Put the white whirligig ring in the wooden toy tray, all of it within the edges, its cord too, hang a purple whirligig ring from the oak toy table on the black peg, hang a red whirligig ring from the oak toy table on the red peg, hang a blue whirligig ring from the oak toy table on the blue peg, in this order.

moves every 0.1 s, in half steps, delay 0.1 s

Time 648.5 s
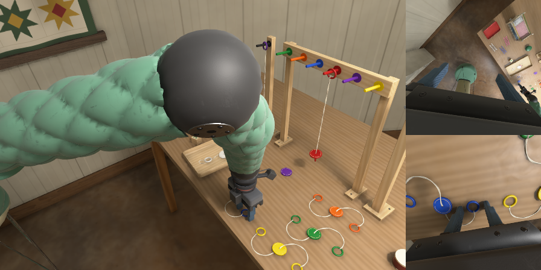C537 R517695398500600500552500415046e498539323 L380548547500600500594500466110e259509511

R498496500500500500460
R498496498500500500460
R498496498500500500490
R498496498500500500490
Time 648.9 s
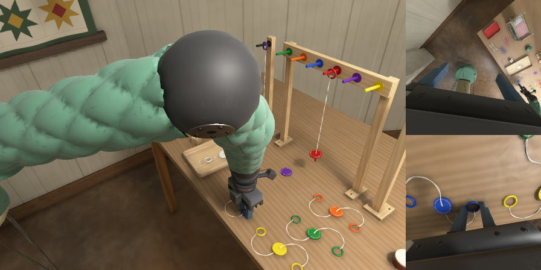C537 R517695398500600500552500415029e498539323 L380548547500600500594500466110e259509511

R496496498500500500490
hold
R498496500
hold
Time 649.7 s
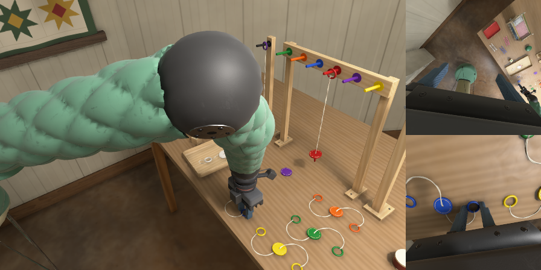C537 R517695398499600500552500415029e498539323 L380548547500600500594500466110e259509511

R496496498
hold
hold
R498490500
R498480500500500498500
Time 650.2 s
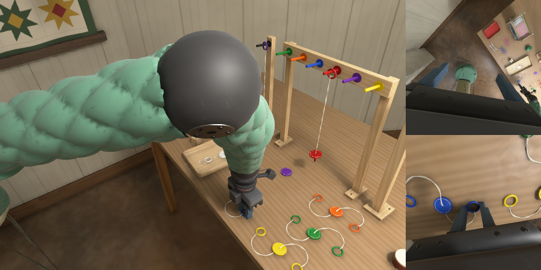C537 R517695398499600500552500415029e498539323 L380548547500600500594500466110e259509511

R496464500
R496452500502500496500
R497438508507500490500
R497428516511500483500
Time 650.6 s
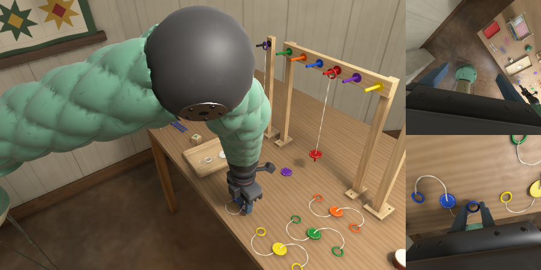C537 R517688398502600501552500415029e496533323 L380548547500600500594500466110e259509511

R497422522514500475500
R496422526518500471500
R496420530520500469500
R496420530520500469500
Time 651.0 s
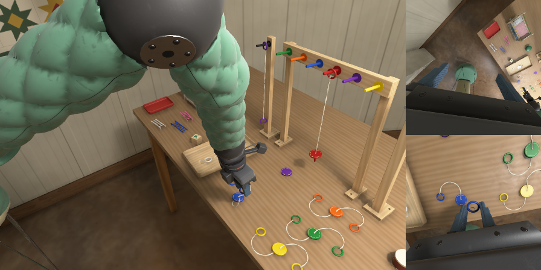C537 R517672404521597513552500415029e489517324 L380548547500600500594500466110e259509511

R498420528520500467500
R498420528520500467500
R498420530520500467500
R496420530518500467500
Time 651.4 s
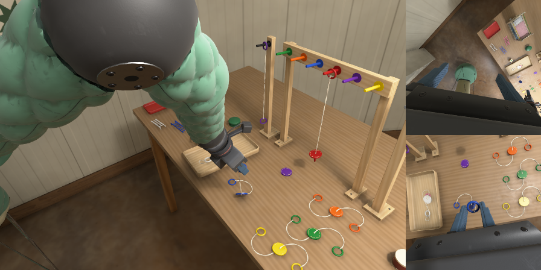C537 R516653411545585528552500415029e483516307 L380547547500600500594500466110e259509511

R496422528518500469500e496526462
R496420530520500469500e498526468
R496418530520500467500e502530472
R498420528518500467500e509534477
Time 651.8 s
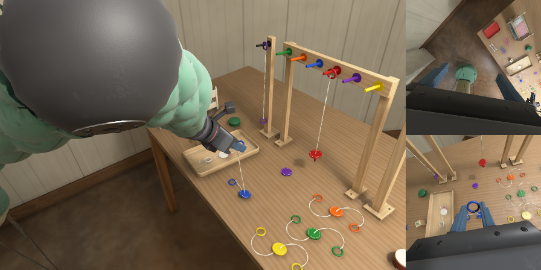C537 R516638417561570537552500414029e480518299 L380548548500600500594500466110e259510511

R498420528520500467500e511536483
R500422528520500467500
R508424530518500469500
R522426529518500469500
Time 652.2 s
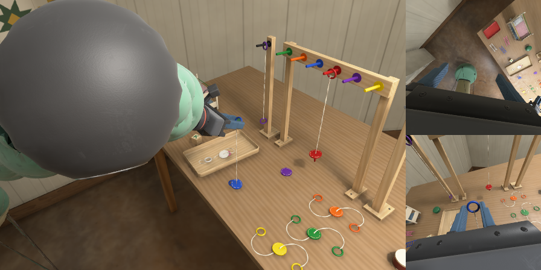C537 R516622423575547546552500415029e480523294 L380548547500600500594500466110e259510511

R542434527516500471500
R560442526516500473500e525540508
R572452523513500477500e523534513
R573462519511500481500e523536513
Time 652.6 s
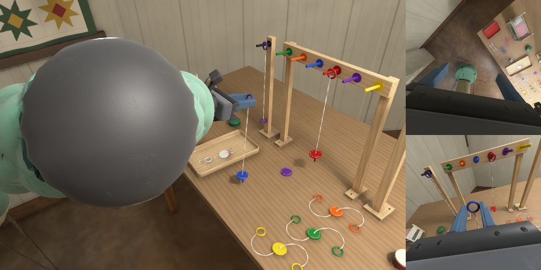C537 R529607430583524550552500414029e483530293 L380548547500600500594500466110e259509511

R571466518511500483500e525542512
R573464517509500483500e525542514
R571466518509500483500e525540516
R567466516509500485500e525544516
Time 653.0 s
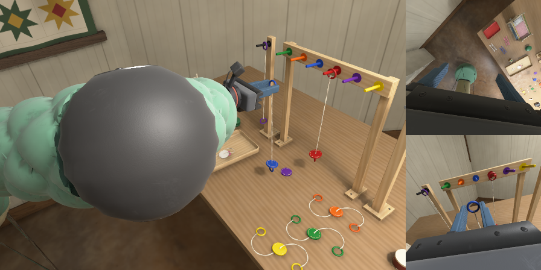C537 R544602434585512551552500414029e486534294 L380548547500600500594500466110e259509511

R555470515507500488500e523542513
R547476511507500490500e521538513
R528484506505500492500
R516486503
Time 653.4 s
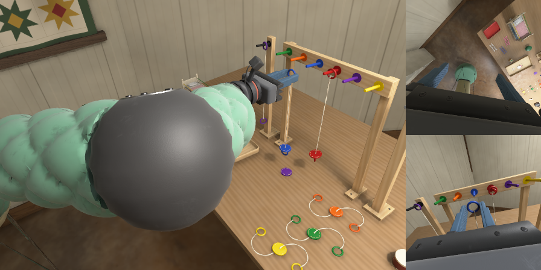C537 R556597437586502552552500414029e489540296 L380548547500600500594500466110e259510511

hold
hold
R496496498500500498500
hold
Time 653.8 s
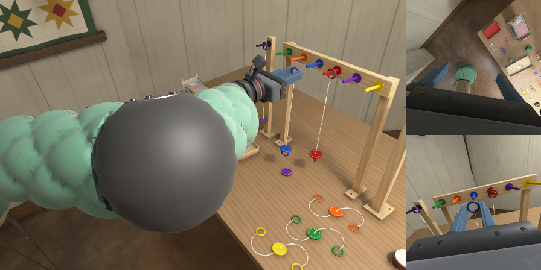C537 R557596438586500552552500414029e489541296 L380548547500600500594500466110e259509511

hold
hold
hold
R504492502
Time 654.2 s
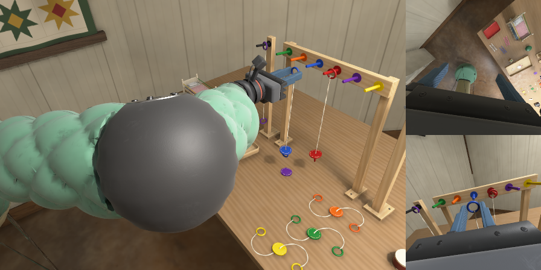C537 R557596438586500552552499414029e489541296 L380548547500600500594500466110e259510511

R515492509
R527492516
R535494520502500502500
R537496520
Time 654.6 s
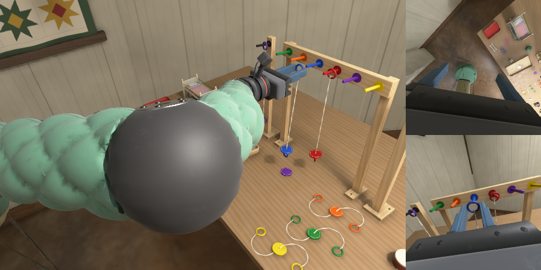C537 R562595441586500552552500414029e491544297 L380548547500600500594500466110e259509511

R533498520
R531500520
R529502518
R521504513
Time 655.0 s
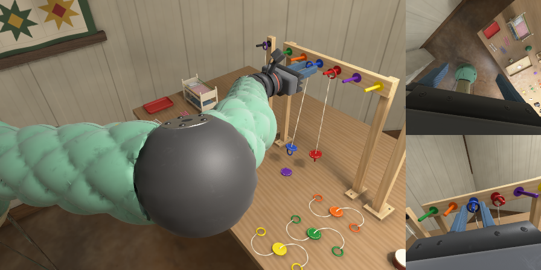C537 R570596445586500552552501414029e494550300 L380548547500600500594500466110e259509511

R512506507
R504504504
hold
R496496498
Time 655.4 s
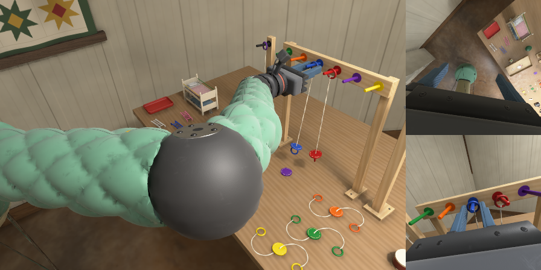C537 R573598447586500552552501414029e496555302 L380548547500600500594500466110e259509511

hold
hold
hold
R498496498500500500517
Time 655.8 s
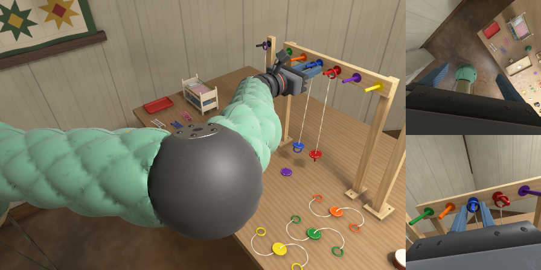C537 R573598447586500552552501414029e496555302 L380548547500600500594500466110e259509511

hold
hold
hold
hold
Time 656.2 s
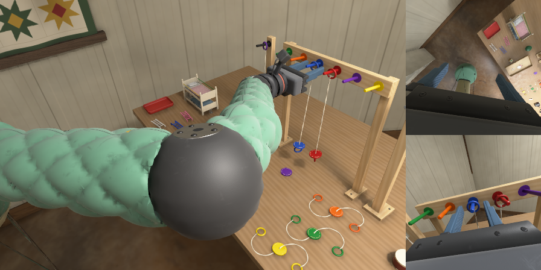C537 R573598447586500552552501414046e496555303 L380548547500600500594500466110e259509511

hold
hold
hold
R488496493
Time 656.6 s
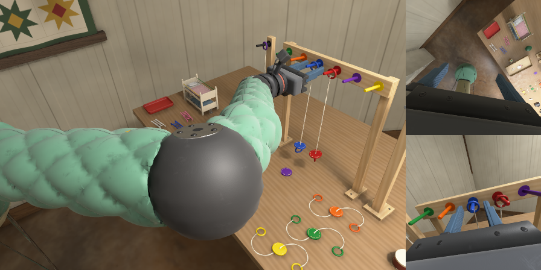C537 R573598447586500552552501414046e496555303 L380548547500600500594500466110e259509511

R475496486
R458494475
R440494464
R423494455e481456483
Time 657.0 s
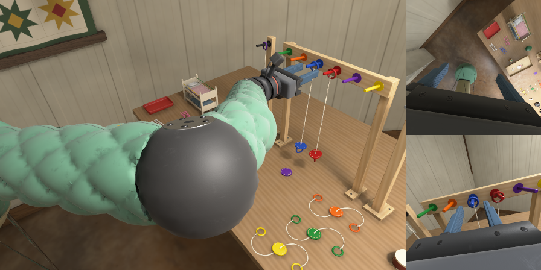C537 R567598443586500552552501414046e494551300 L380548547500600500594500466110e259509511

R415494449
R421496451
R433496458
R454498473
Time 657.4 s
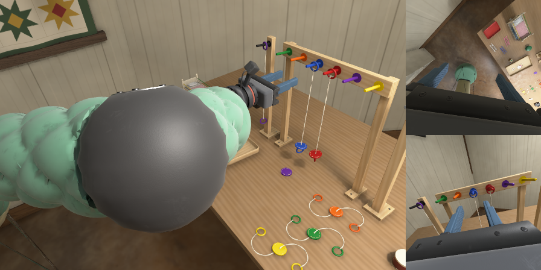C537 R549598433585500552552501415046e486537293 L380548547500600500594500466110e259510511

R471498484
R485498491
hold
hold
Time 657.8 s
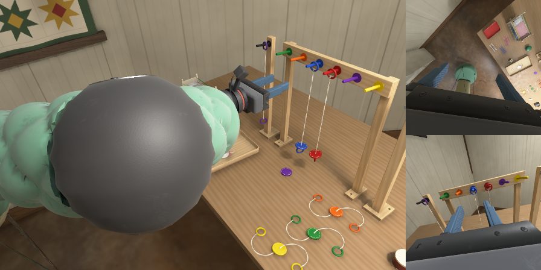C537 R545598430586500552552501414046e485535292 L380548547500600500594500466110e259510511

hold
hold
hold
hold
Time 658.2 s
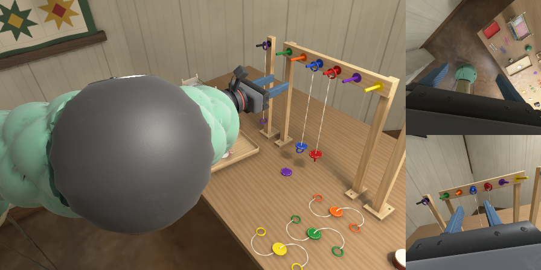C537 R545598430586500552552501414046e485535292 L380548547500600500594500466110e259510511

hold
hold
hold
hold
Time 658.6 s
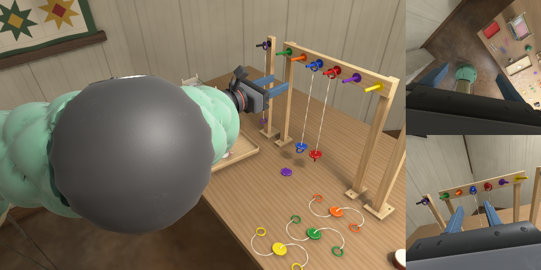C537 R546598430586500552552501414046e485535292 L380548547500600500594500466110e259510511

hold
hold
hold
hold
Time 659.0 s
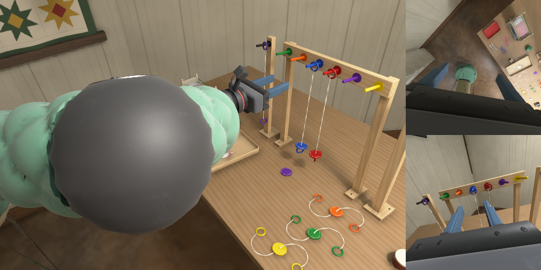C537 R546598430586500552552501414046e485535292 L380548547500600500594500466110e259510511

done
